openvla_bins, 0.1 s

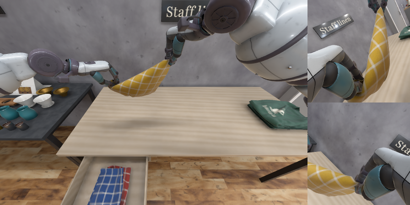R 72 -179 443, -11 52 84, -35 -82 46, 0, tips 19 55 152, 31 65 156, 4 60 154. L -207 -97 540, 31 51 80, -66 72 -20, 0, tips 21 -54 151, 30 -67 155, 6 -68 155. Base. Head 0 40. Camera 1456, 0 -77 -64

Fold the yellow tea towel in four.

127 122 123 127 126 126 0 128 128 128 128 128 128 128 128 128 129 129 128 128 129 128 0 128 128 128 128 128 128 128 128 128 128 128 128 128 128
